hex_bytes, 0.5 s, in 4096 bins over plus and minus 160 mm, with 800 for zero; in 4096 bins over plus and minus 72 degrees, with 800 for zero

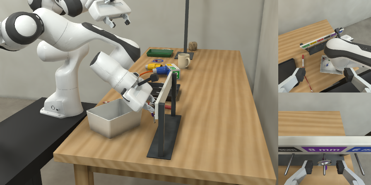R 48 474 1125, 77 62 -17, -22 0 -98, 48. L -81 193 1338, 56 71 -43, -61 0 -79, 80. Camera 639, 0 35 94, 100 1 0

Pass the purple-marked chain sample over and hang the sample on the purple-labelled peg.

7EE9154F3800800800000800800800800800800000
